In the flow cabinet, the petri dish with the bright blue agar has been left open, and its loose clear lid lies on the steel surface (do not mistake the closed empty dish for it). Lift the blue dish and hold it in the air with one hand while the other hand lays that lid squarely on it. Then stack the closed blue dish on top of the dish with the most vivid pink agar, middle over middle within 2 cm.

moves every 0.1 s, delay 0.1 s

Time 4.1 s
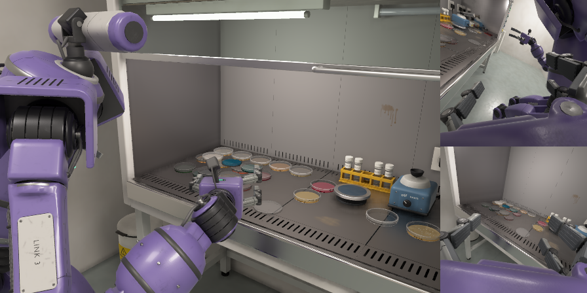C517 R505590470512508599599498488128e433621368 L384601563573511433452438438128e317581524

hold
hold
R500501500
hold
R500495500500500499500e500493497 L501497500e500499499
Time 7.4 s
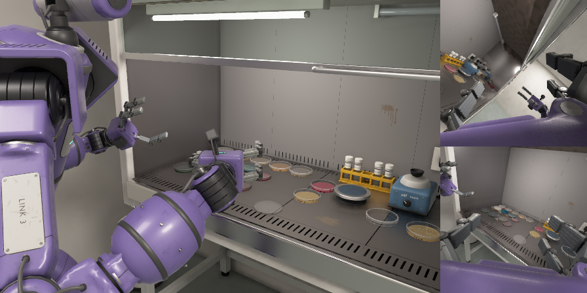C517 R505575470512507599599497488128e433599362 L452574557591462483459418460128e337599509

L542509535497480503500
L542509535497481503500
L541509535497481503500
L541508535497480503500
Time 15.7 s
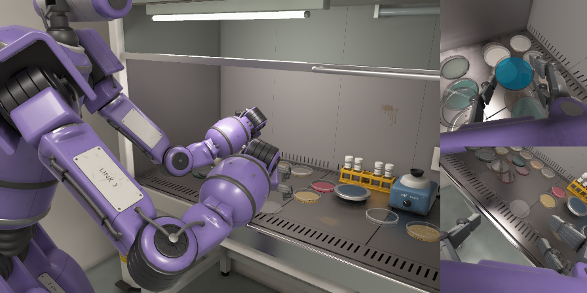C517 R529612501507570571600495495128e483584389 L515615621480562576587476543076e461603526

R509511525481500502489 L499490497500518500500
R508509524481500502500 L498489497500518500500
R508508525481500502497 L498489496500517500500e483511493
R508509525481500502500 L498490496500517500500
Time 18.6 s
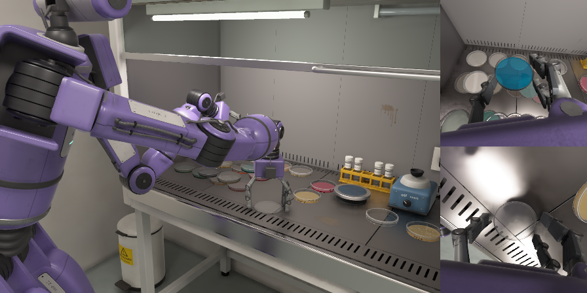C517 R538638531500600501600500498103e494564459 L513599615550561561586475455076e433617537

R500502500500500501480
hold
hold
hold
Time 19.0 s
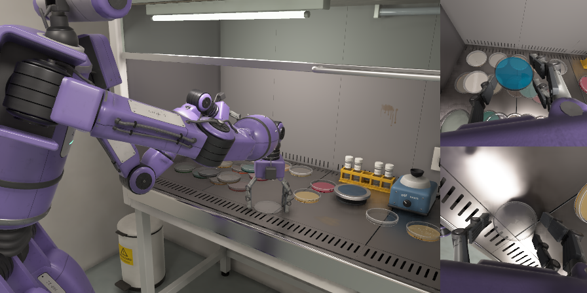C517 R538638531499600501600501498096e494564460 L513599615550561561586475455076e433617537

hold
hold
R500500500 L500500499
R500497500500500500493 L500502493500503500500e490502506
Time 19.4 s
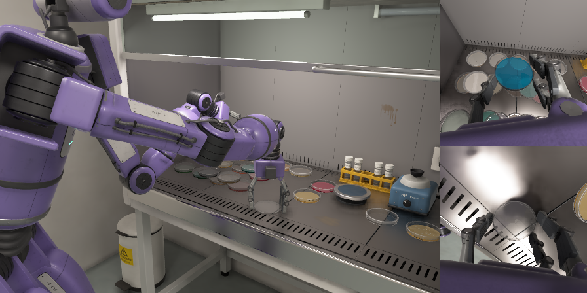C517 R538638531500600500600500498088e494563460 L512599615550561561586475455076e433617537

R500491500500500500504 L501504484500506500500e479504512
R501483499 L501506472500509500500e469505515
R503477498 L501509460500513500500e466506509
R506476496500501500500 L501511452500516500500e463506509
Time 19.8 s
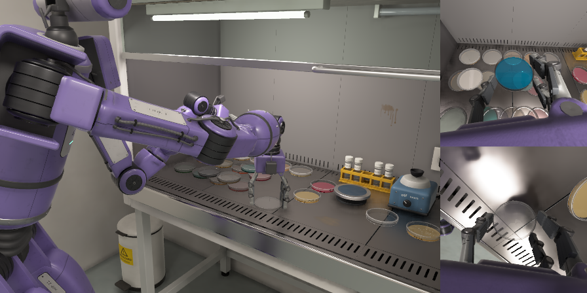C517 R539631531500600501600500498088e496561458 L513601603557561555579476444076e421619541

R509477494500502500500 L502512448499518500500
R512477494500503500500 L502512448499518500500e468503505
R512478494500503501500 L502512448499518500500e469500508
R512479493499503501500 L501512448499518500500e472499507
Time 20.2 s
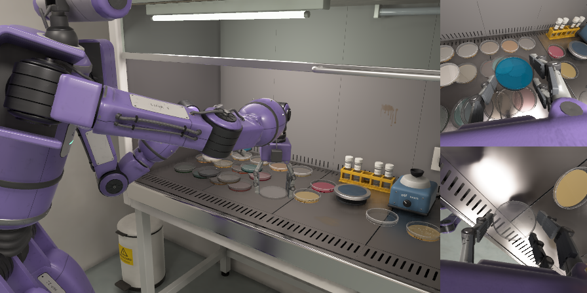C517 R544621528499600501600501495088e499556457 L514607581569561538562476426076e406620544

R512479493499503500500 L501512447499519500500e474497514
R511481494 L502512447500519500500e479497513
R510484495500502500500 L502512447500518500500e484498508
R507488496 L502511447499518500500e487494516
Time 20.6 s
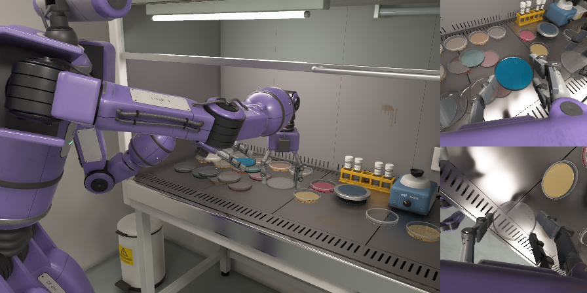C517 R548613526499600500600501491088e500550457 L516612558577562519541476412076e397619547

R505492498500501500500 L501511448499518500500e490493517
L501511450500517500500e495495512
L504510452500516500500e502493519
L509508462499513500500e511494518
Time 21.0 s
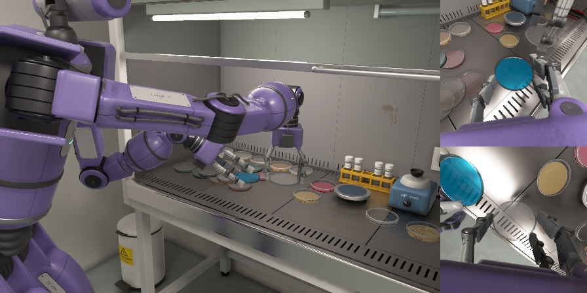C517 R550611525499600500600501490088e500549457 L517617536579562499518476405076e395617554

R500502500 L515505474499510500500e517498508
R500503499 L520503485
R500503500 L523500492
R499503500 L522500496
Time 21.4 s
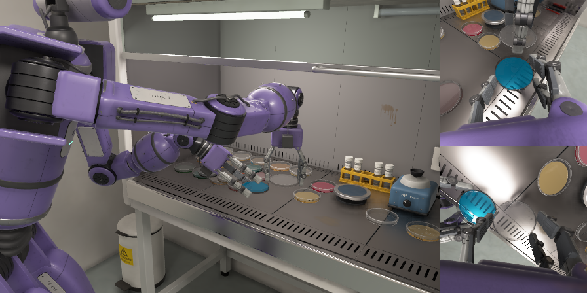C517 R550612525499600500600501490088e500550457 L525618528578562492510475404076e404616555

R499502500 L519499498
R500501500 L511499499
hold
hold
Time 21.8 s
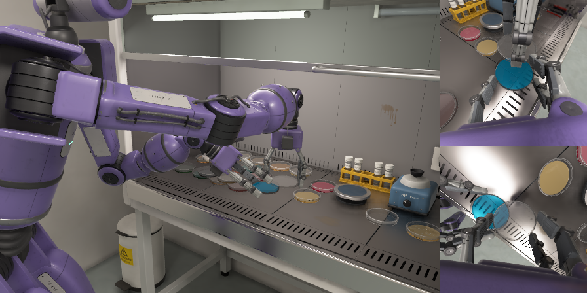C517 R550613525499600500600501490088e500550457 L530618528578562492510475404076e409616555

hold
R500501500 L503500500
R500503500 L507500499
R500504500 L513500498e512500496
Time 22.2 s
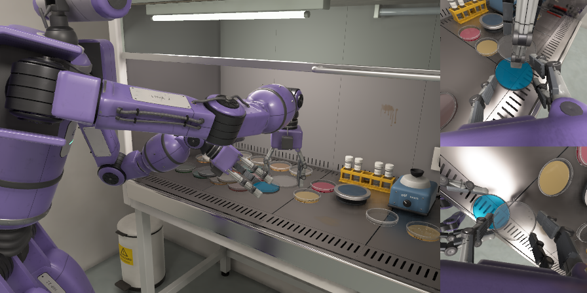C517 R550613525499600500600501490088e500550457 L532618527578562492510475404076e410616555

R499503500 L517500498e516500495
R499502500 L520500497e518499496
L521500497e519498496
L520499497e518498496
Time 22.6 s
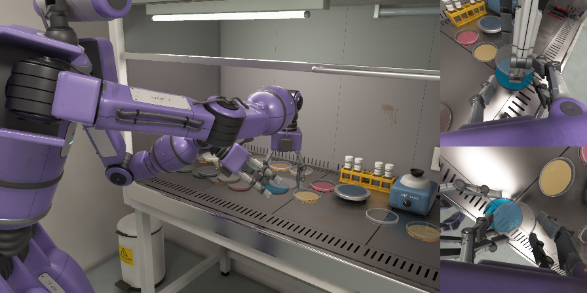C517 R549614525499600500600501490088e500551457 L540618527578562492510475404076e418615553

L516500498e514498497
L509500499e507499498
Le502500499
hold
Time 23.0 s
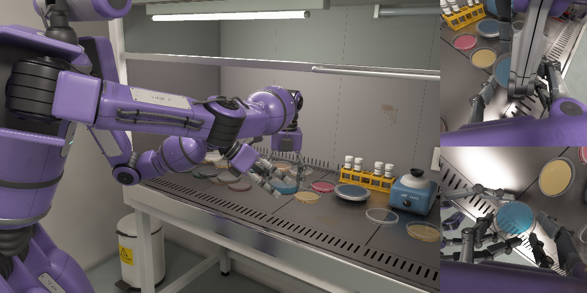C517 R549614525499600500600501490088e500551457 L545618526578562492510475404076e422615553

hold
R500500500
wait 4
R501501500
R502503500
R501505500
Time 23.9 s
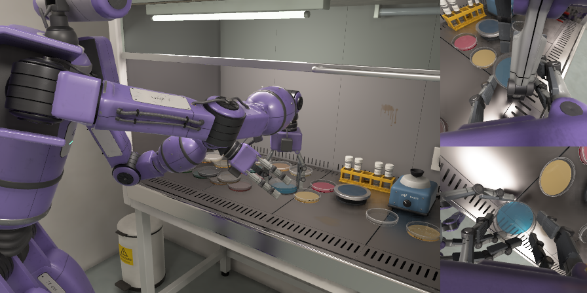C517 R550615525499600500599501490088e500551457 L544618526578562492510475404076e422615553

R500505501
R500505501
hold
hold
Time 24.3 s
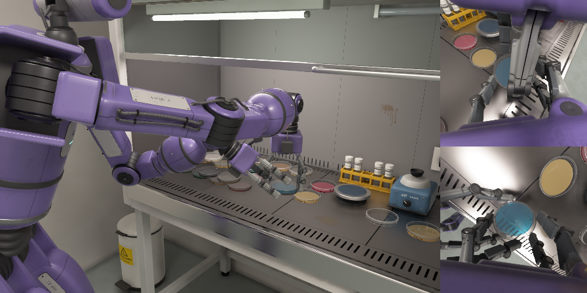C517 R550616525499600500600501490088e499551458 L544619526578562492510475404076e422615553

hold
R500502499500500500514
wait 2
R500501500
hold
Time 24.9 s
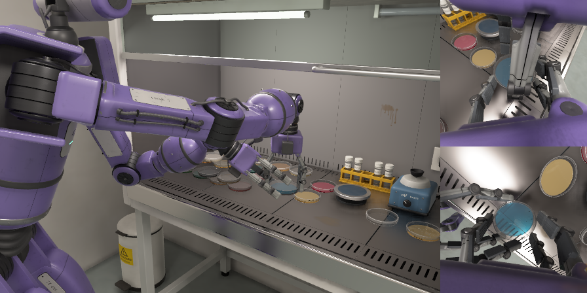C517 R550617525499600500600501490099e499551458 L545618526578562492510475404076e422615553

hold
R500498500
R500495500
R506491499501501498500
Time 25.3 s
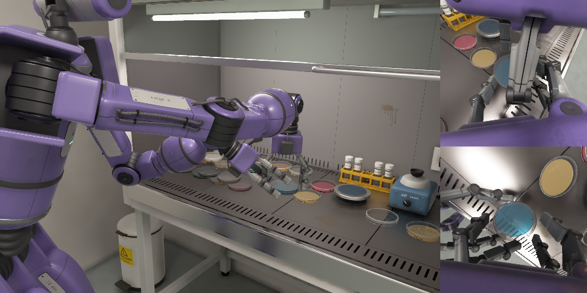C517 R550616525499600500600501490102e500551458 L545618526578562492510475404076e422615553

R514488499503502495500
R526488497505502492500e504498491
R539489493506503489500e504499489
R548491489507504486500e505498484
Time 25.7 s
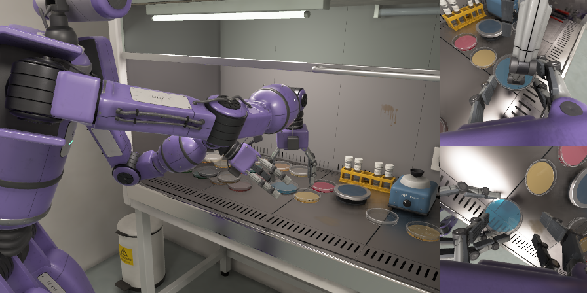C517 R561611524510599506599491486102e501550454 L544618526578562492510475404076e422615553

R551491485508504484500e507500478 L501500501
R551490481508503483500e506502474 L506501505500498500500
R550490478507503482500 L513504513500494500500
R550489477507503482500 L522505522500489500500
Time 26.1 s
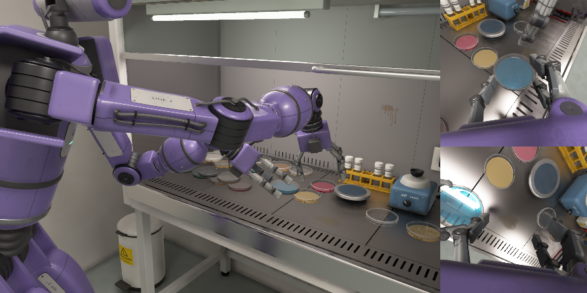C517 R583606517534592516593469479102e504550445 L547619529579562495514475404076e424615552

R550490476507503483500 L529509531500485500500e519500486
R548490477506503484500 L534509535501483500500e524498483
R542492480506503485500 L535510537501481500500e528495483
R530494486504502489500 L536509538500481499500e530493484
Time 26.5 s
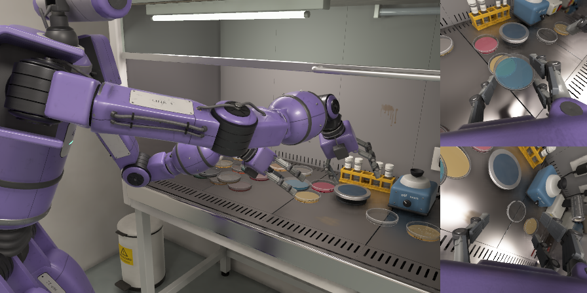C517 R603602508555580523583451471102e505550438 L561623544577562515537476410076e435613546

R514498493502501494500 L536510538500481499500e532490485
R503499499 L533509536501483500500e533487486
L529507531501485500500
L520505522500489499500
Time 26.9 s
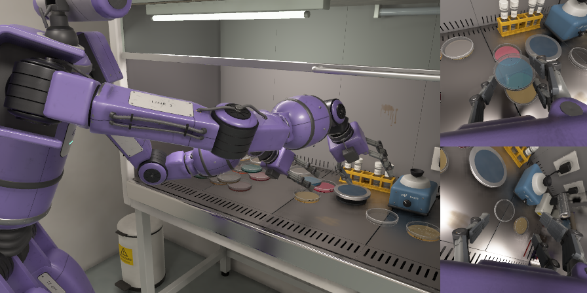C517 R607601506559577524580448470102e505551437 L575627560571562534558476422076e449608541

L509502509500494499500
hold
hold
L500500500
